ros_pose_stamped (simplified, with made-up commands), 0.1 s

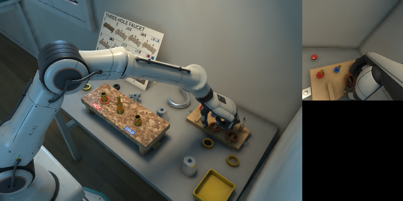R 715 -328 48, 0 0 -100, 62 -79 0, 59, tips 22 27 176, 34 107 178, 9 107 178, -14 57 94, -30 55 84. Base. Camera 86 -519 777, 54 47 -70, 66 -76 -1
pose: {position: {x: 0.7145, y: -0.3277, z: 0.0482}, orientation: {x: -0.945, y: -0.327, z: 0.001, w: 0.002}}
gripper: {position: 0.0586}
thumb: {thumb_x: 0.0216, thumb_y: 0.0269, thumb_z: 0.1765}
index: {index_x: 0.0340, index_y: 0.1068, index_z: 0.1782}
middle: {middle_x: 0.0089, middle_y: 0.1068, middle_z: 0.1779}
ring: {ring_x: -0.0138, ring_y: 0.0567, ring_z: 0.0940}
little: {little_x: -0.0301, little_y: 0.0552, little_z: 0.0844}
base: {forward: 0.0000, left: 0.0000, turn_left: 0.000}

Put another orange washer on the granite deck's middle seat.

pose: {position: {x: 0.7144, y: -0.3277, z: 0.0440}, orientation: {x: -0.945, y: -0.327, z: 0.001, w: 0.001}}
gripper: {position: 0.0587}
thumb: {thumb_x: 0.0217, thumb_y: 0.0267, thumb_z: 0.1765}
ring: {ring_x: -0.0138, ring_y: 0.0567, ring_z: 0.0942}
little: {little_x: -0.0297, little_y: 0.0552, little_z: 0.0843}
base: {forward: 0.0001, left: 0.0002, turn_left: 0.000}
